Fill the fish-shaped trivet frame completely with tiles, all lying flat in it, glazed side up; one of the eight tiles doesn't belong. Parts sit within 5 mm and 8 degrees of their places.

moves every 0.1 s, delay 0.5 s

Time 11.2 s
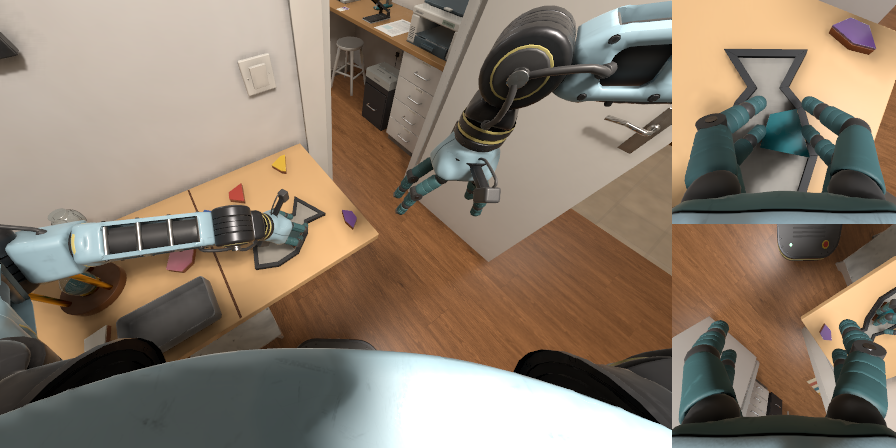C559 R544581311500600500400500504112t519434631i519566631m481566631r481434631e604510266 L470633329532582548583500445036t519526631i519474631m481471631r481528631e384569274

hold
Lt500512500i500488500m500515495r500485495
Lm500513496r500487496
Lm500512496r500488496
Lm500510496r500490496
Lm500509497r500491497
Lm500507498r500493498
Lm500505499r500494499
Lm500504499r500496499
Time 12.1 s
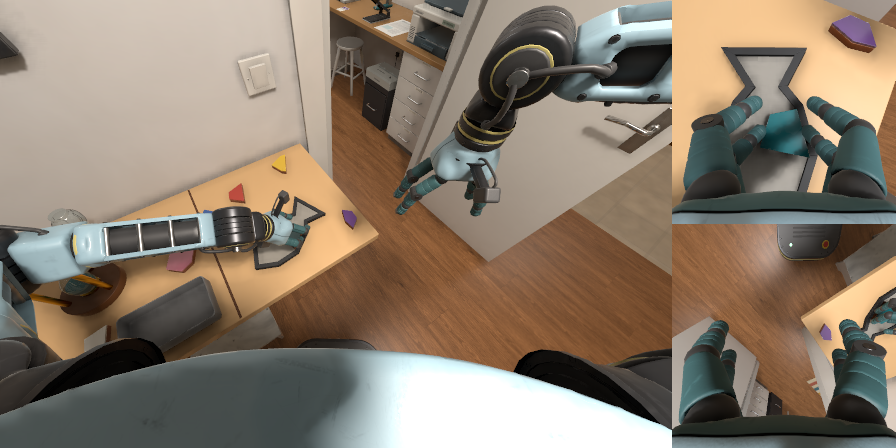C559 R544581311500600500400500504112t519434631i519566631m481566631r481434631e604510266 L470634329533582548583500444051t519534631i519467631m481471631r481529631e384569274

Lm500503500r500497500
Lm500501500r500499500
Lm500499500r500500501
Lm500499500r500501500
Lm500498500r500503500
Lm500496501r500505501
Lm500494501r500506501
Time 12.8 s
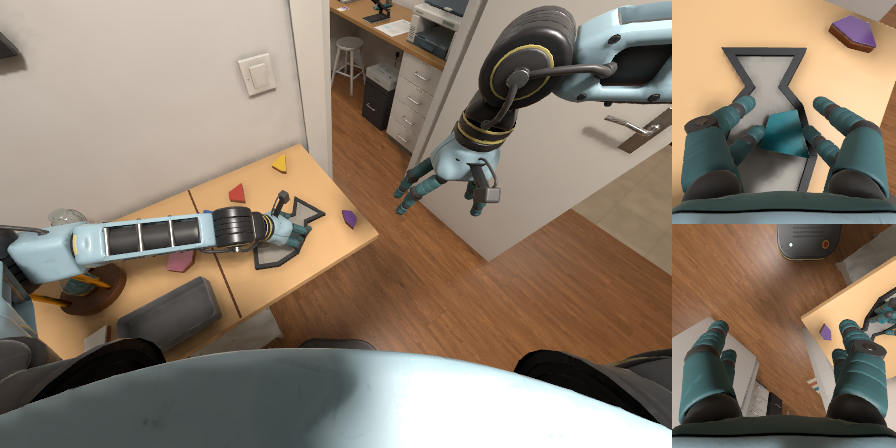C559 R544581311500600500400500504112t519434631i519566631m481566631r481434631e604510266 L470634329533582548583500444059t519538631i519462631m481470630r481530630e384569274

hold
Lm500496500r500503500
hold
hold
R499497496500495500500 L501492499t500497501i500504500m500504500r500496500
